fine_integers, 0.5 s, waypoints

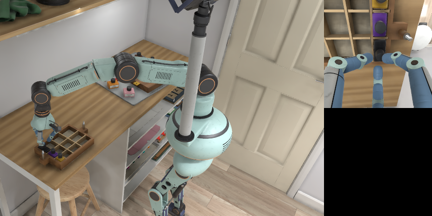R 433 561 88, 1 5 -100, 47 88 5, 19, tips 0 -19 145, 15 9 144, -14 8 144. Base. Camera -456 1204 1115, 37 -71 -60, -83 -54 13
43323,56150,8752,7631,30464,752,1870,0,-1877,14478,1479,863,14436,-1400,809,14443,0,0,0

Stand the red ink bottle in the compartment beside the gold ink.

48938,36881,9797,13313,28090,942,3139,0,-2389,14622,2119,1238,14637,-2094,1239,14657,0,-2,0
